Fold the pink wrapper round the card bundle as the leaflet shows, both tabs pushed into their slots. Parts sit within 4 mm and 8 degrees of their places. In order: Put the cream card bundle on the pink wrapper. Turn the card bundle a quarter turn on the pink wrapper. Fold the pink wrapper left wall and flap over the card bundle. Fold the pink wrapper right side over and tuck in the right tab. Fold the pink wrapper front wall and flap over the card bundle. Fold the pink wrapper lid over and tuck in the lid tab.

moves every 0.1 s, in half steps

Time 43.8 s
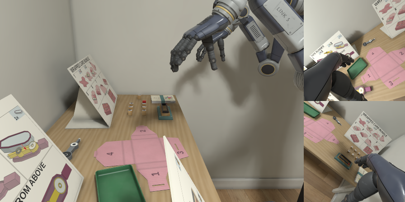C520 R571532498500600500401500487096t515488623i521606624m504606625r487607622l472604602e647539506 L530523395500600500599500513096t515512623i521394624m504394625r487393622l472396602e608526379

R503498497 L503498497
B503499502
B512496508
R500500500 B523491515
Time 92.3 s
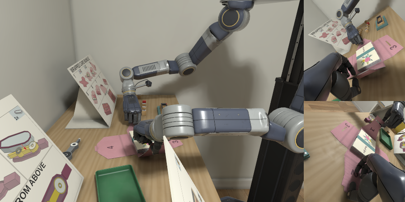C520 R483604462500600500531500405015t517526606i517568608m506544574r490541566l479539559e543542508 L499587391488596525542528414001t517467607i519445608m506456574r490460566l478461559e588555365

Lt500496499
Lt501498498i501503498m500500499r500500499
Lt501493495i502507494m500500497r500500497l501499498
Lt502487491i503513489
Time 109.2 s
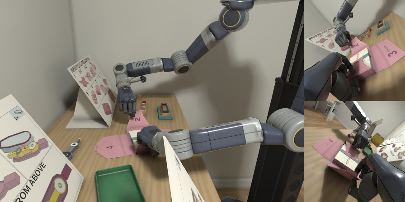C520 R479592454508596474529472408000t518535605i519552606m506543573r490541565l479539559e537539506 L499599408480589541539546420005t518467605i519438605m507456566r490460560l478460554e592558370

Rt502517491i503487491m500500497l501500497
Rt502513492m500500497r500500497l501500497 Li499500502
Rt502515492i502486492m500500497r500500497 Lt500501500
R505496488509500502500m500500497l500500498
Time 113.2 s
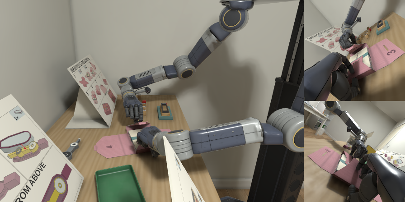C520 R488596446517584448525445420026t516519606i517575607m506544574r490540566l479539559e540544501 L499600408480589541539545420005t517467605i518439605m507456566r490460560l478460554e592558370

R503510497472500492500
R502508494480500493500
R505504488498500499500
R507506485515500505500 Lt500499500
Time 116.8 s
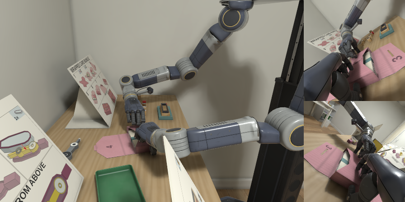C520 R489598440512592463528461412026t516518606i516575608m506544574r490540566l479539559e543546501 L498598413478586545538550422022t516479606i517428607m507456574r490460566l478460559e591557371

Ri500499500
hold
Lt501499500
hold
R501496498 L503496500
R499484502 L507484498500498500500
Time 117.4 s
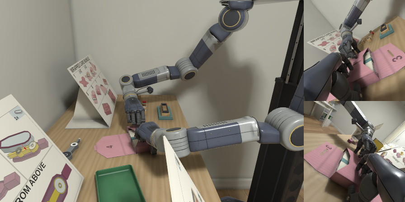C520 R489598440512592464528462412026t516518607i516575608m506544574r490540566l479539559e543546501 L498597413478586545538550422022t517479607i517428607m507456574r490460566l478460559e591558371

R496472505 L512470495497494497500t500498500
R492470501502504501500i500501500 L521470500494486495500t500499500
R487472491506508502500 L531478510491478492500
R483478486509512502500 L535488517489472488500t500501500
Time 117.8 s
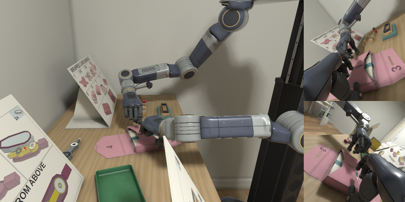C520 R486592439510594466525465410026t516518606i516575608m506544574r490540566l479539559e543545503 L503592414477590537550544426021t517477607i517428607m507456574r490460566l478460559e600560372

R482486482510516501500 L538494520489470488500
R480492477510518501500 L537496521489470488500
R478496473510518501500t501504500i501496500 L536496523489468488500t500496500i500504500
R479498469510518501500t501505500i501495500 L536496523489468488500t500497499i500502499
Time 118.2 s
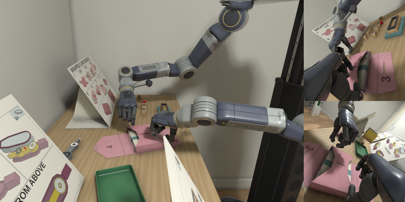C520 R481591434506596472512472405023t516520606i517574608m506544574r490540566l479539559e542545502 L511591419479595524571532437019t517477607i517430607m507456574r490460566l478460559e612563374

R479498472511518502500e488492495 L539498523489470488500t500492498i501507498m500500498r500500498l501500498
R479496472511518502500i500495500e487492497 L537498521488470487500t499500500i500501500m499500500r500501500l501500500
R479496472511518502500e487494494 L536496523488468487500t500495499i501507499m500500498r500500498l500500499
R479500472511520502500 L534498522489468488500t500501501i500499502m500500501r500500501l500500501
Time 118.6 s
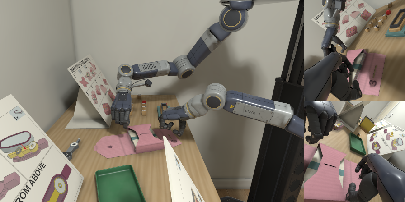C520 R476591429502598481499481402017t517524606i517568608m506543574r490540566l479539559e539543500 L518591423484598511586519453012t517472606i518435606m506456573r490460565l479461558e618563374

R479498472510520501500t500501500 L528500519491468489500t500498499i500503499r500499500
R479498472510518501500t500502499i501497499m500500499r500500499l500501500 L521504518494466492500t500502501i499497501m500500502r500500501
R477498472511518502500t500501500i500499500m500500501r500501500 L514506517495464496500
R475502473511518502500t500502499i500498499m500500499 L510510516498464499500
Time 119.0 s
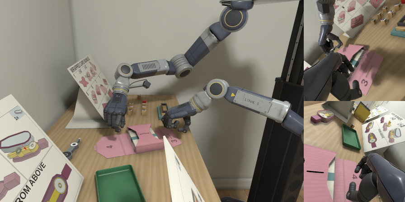C520 R470591423500599489484489402015t517525606i518566607m506543574r490540566l479539559e536542497 L523592427487599503596513477014t517473606i517433607m506456574r490460566l479461559e617563374

R472508474511518499500t500501500i499501500m500500501r500500501l500500501 L507512516500464500500
R468514475511518499500i500501500 L505514515500464497500
R466520478511518499500 L504512517500464497500
R465528483510516501500 L504512517500464500500
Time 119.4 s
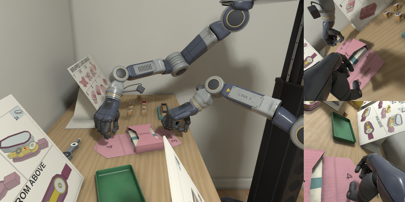C520 R462595418500600498471498404014t517526606i517567607m506543575r490540567l478539560e530538491 L523595431488599499599512504014t517473606i517432608m506456574r490460566l479461559e612563376

R468532485508514499500 L504514517500466500500
R481532492506508500500 L504516517501466498500
R495530496502504501500 L504518514501468498500
R501528498 L501524508500478500500
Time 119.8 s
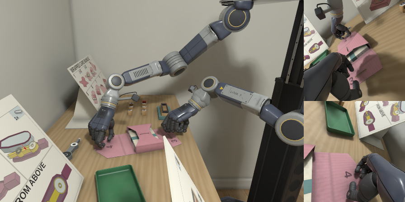C520 R458603417501600501466501406014t517526606i517567607m506543575r490540567l478539560e527537485 L524599434489599497595512528014t517473606i517432608m506456574r490460566l479461559e605561381

R503524500 L500526503498490499500
R503514500 L500516500500496500500
hold
Rt500500501i499501502
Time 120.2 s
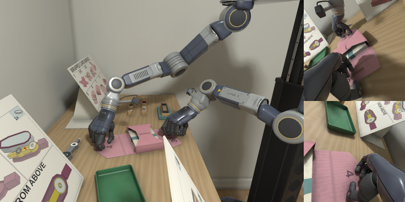C520 R458604417500600500466500406014t517526606i517567607m506543575r490540567l478539560e527538484 L523602434489599497594512531014t517473606i517432608m506456574r490460566l479461559e603561382

hold
hold
Ri499502502 L500508500
L500514500500498500500
L496510499
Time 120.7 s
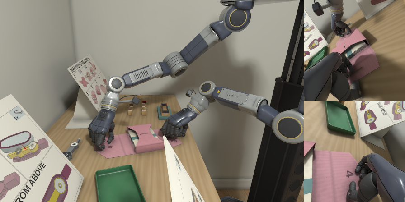C520 R458604417500600500466500406014t517526606i517567607m506543575r490540567l478539560e527538484 L523604435489599496594512532014t517473606i517432608m506456574r490460566l479461559e603561382

Ri499503502 L493502496
L491502495
Rt501500501 L490502494t501500500
L491498495
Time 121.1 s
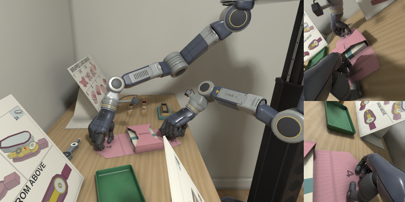C520 R458604417500600500466500406014t517527606i517568607m506543575r490540567l478539560e527538484 L522604434489599497594511531016t517475607i517432608m506456574r490460566l479461559e602561383

L494494495
Ri499502502 L494490495
L494488495t500498499
Rt500499500 L493484496
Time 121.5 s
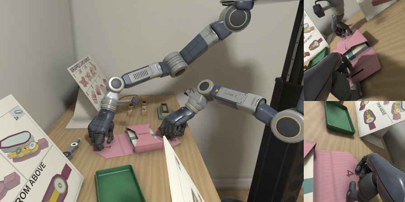C520 R458604417500600500466500406014t517527607i517569607m506543575r490540567l478539560e527538484 L521602434489599496594511532017t518476608i517432608m506456574r490460566l479461559e602561383

Rt500498500i499501502 L493480496t499497498
L491476495t499496498
Rt500499500i500500503 L490474494
Rt500501500 L485472493t500495498
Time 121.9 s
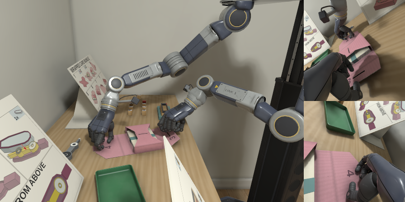C520 R458604417500600500465500406016t517525607i517569608m506543575r490540567l478539560e527538484 L520598434489599496594512532017t517476607i517432608m506456574r490460566l479461559e601560383

Ri500499502 L484472491t500495498
L478474489500500497500
L474476488502500494500t500494498
L474478488503500490500t500496499
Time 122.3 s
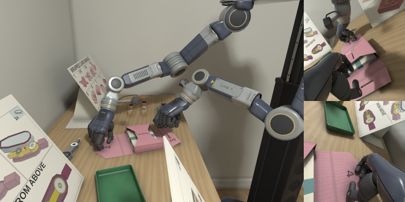C520 R458604416500600500465500406014t517527607i517567608m506543575r490540567l478539560e527538484 L515592432492600497594508532012t517471605i517432608m506456574r490460566l479461559e597559384

R509508502 L474480491505500488500t500501501
L471484491505500485500t500503501
L471486488506500484500t500503501
Ri500500501 L469490487505500485500
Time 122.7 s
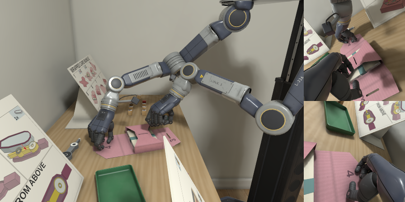C520 R458604416500600500466500406014t517527607i517568608m506543575r490540567l478539560e527538484 L509589430502600501595497532014t517473606i517432608m506456574r490460566l479461559e590556386

L472494489505500488500
L482496493
L495498496501500498500
hold
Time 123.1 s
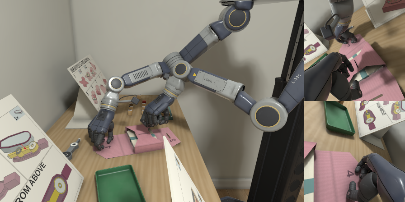C520 R458604416500600500466500406014t517527607i517568608m506543575r490540567l478539560e527538484 L505589428508600503594491532014t517473606i517432608m506456574r490460566l479461559e586554387

hold
L520500507497500503500
L539502513498500506500
L557512517495500515500
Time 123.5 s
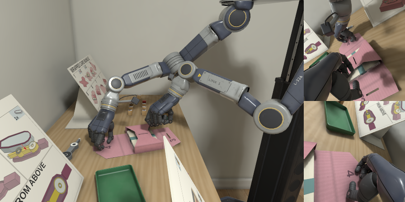C520 R458604416500600500466500406014t517527607i517568608m506543575r490540567l478539560e527538484 L510589430505600502595495532015t517473606i517432608m506456574r490460566l479461559e589556387

L565526519493500520500
L564538521493500520500
L551544517494498519500
L531544510495498512500
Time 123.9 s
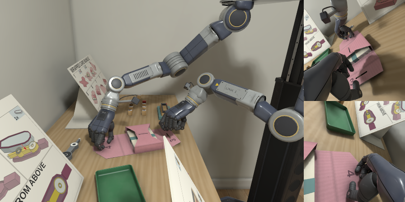C520 R458604416500600500466500406014t517527607i517568608m506543575r490540567l478539560e527538484 L522598434490599496594511532015t517474606i517432608m506456574r490460566l479461559e601560383

L513540503499500504500
L503524500
Ri500501501
hold
hold
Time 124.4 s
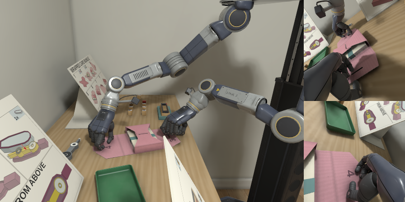C520 R458604417500600500466500406014t517527606i517568607m506543575r490540567l478539560e527538484 L523602435489599496594511532015t517474606i517432608m506456574r490460566l479461559e602561383

Rt500499500
hold
hold
L503498500
hold
L501498498
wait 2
L498502499499500502500
L496506499499500504500
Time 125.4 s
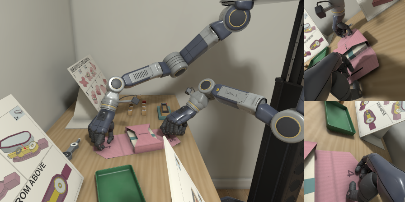C520 R458604416500600500466500406014t517526606i517568607m506543575r490540567l478539560e527538484 L522602434489599496594512532015t517474606i517432608m506456574r490460566l479461559e602561383

Ri499500502 L494504498
L493500496
L491492495
L490484494501500498500
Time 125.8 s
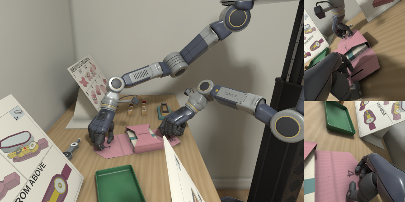C520 R458604416500600500466500406014t517526606i517568608m506543575r490540567l478539560e527538484 L521602434488599496594513532016t517475607i517432608m506456574r490460566l479461559e602561383

L488478492
L487476494500500497500
L485474493t500498499
L484472491501498498500
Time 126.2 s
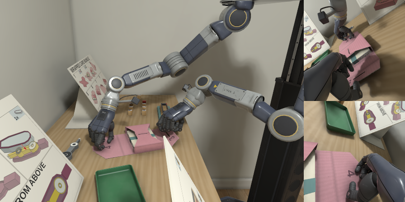C520 R458604416500600500466500406014t517526606i517567608m506543575r490540567l478539560e527538484 L518597433489599496594511532016t517475607i517432608m506456574r490460566l479461559e600560384

L479472490503498497500
L475472489501500496500
L474474488502500491500t500497499
L471478488505500488500
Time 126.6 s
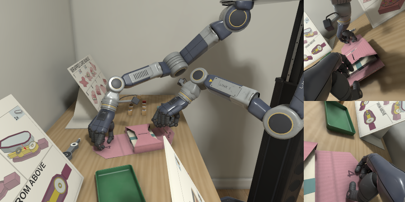C520 R458604416500600500466500406014t517526606i517567608m506543575r490540567l478539560e527538484 L514591432494600498594507532015t518474606i517432608m506456574r490460566l479461559e596559385

L468482488505500485500
Ri499501502 L468486488506500484500t499498500
Ri499502501 L466492487505500485500
L469494487505500488500
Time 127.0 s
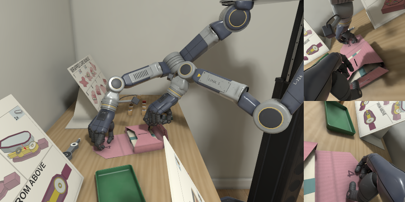C520 R458604416500600500466500406014t517526606i517567608m506543575r490540567l478539560e527538484 L506588429505600501595495532014t517473606i517432608m506456574r490460566l479461559e588555387

L482496490
L495498496501500498500
hold
Lt501499499
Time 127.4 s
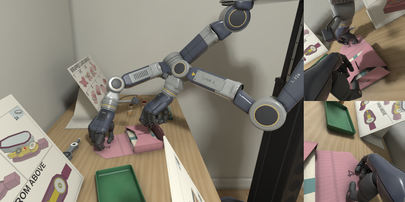C520 R458604417500600500466500406014t517526606i517568607m506543575r490540567l478539560e527538484 L504588428508600503594491532014t516473606i517432608m506456574r490460566l479461559e585554388

Ri499501502 L501498498t500503500i499497500
L498484499499500502500t498513503i499488501
L496466499499500504500t499518510i498481513
L507462498499506507500t498526516i498479517
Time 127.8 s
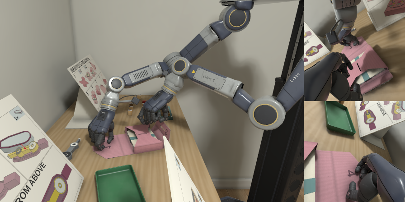C520 R458604416500600500466500406014t517526606i517567607m506543575r490540567l478539560e527538484 L503585428507600503594492532025t516481608i516425609m506456574r490460566l479461559e585553388

L522468495498512509500t501518514
L539480494498516509500t500508507i500495505
L552492495498520509500t500499502i500499502
Ri499502503 L561500494498524509500t500499501i500500501
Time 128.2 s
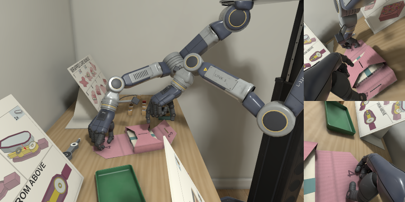C520 R458604416500600500466500406014t517526606i517567607m506543575r490540567l478539560e527538484 L509580428501600501597499523054t516501624i515407625m506456574r490460566l479461559e592557384

L565502495499524510500t501500500
L565504495499524510500t500501500
L563504494499524510500t499500500
L562508493499524510500
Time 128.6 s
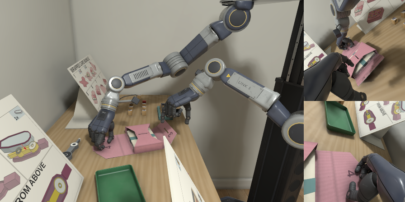C520 R458604416500600500466500406014t517526606i517567608m506543575r490540567l478539560e527538484 L524580426492600501600508502054t516500624i515407626m506456574r490460566l479461559e608562377

Ri499502502 L558512491499524507500
L553520490499526507500
L547528488501524508500
L539538486502522507500
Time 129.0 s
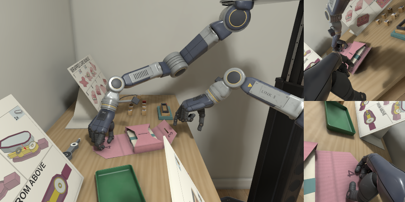C520 R458604416500600500466500406014t517526606i517567608m506543575r490540567l478539560e527538484 L536585424486599502598514483053t515500625i515407626m506456574r490460566l479461559e627562371

L530546486500518506500
L519550490502512504500
L508550494502508501500
L495532493
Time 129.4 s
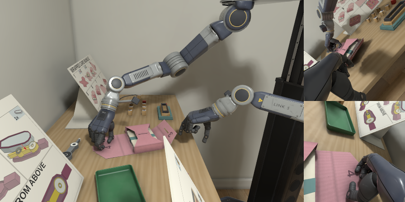C520 R458604416500600500466500406014t517526606i517567608m506543575r490540567l478539560e527538484 L540595422484599505595517473053t515500625i515407626m506456574r490460566l479461559e638560369

L484506494
L480488493
Ri499503501 L478482492
L471476488
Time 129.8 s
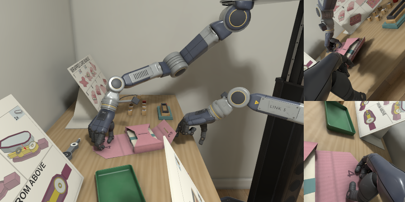C520 R458604416500600500466500406014t517526606i517567608m506543575r490540567l478539560e527538484 L536595421484599505595517473053t515500625i515407626m506456574r490460566l479461559e635561370

L462474486
L459476486
L459482486i501499499
Ri499502502 L458488485
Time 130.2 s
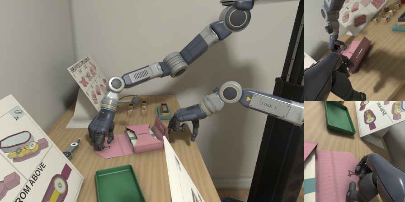C520 R458604417500600500466500406015t517526606i517568607m506543575r490540567l478539560e527538484 L527590418484599505595517473053t515500625i515408626m506456574r490460566l479461559e627562373

L459496483
L465504486i500497500
L472510489i499497500
Ri499502503 L482512493
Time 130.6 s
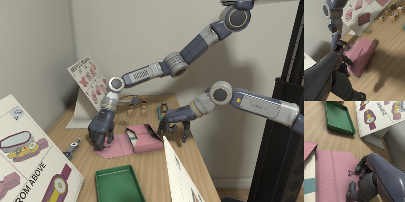C520 R458604417500600500466500406015t517526606i517568607m506543575r490540567l478539560e527538484 L519590415484599505595517473053t515500625i516407625m506456574r490460566l479461559e621563374

Rt500501500 L493514496
L497514497i499497500
L498512499
R501496498501502498500t500499500e492490501 L498514499
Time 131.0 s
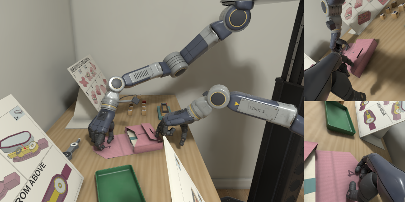C520 R458604417500600500466500406014t517527606i517568608m506543575r490540567l478539560e527538484 L517593414484599505595517473054t515500625i515407626m506456574r490460566l479461559e620563374

R497484495503506497500e490486502 L500516500i499498499
R492480493503516500500 L503512500500500500500
R490484494503526500500i500499498 Li500499499
R491492495503532497500i501498498
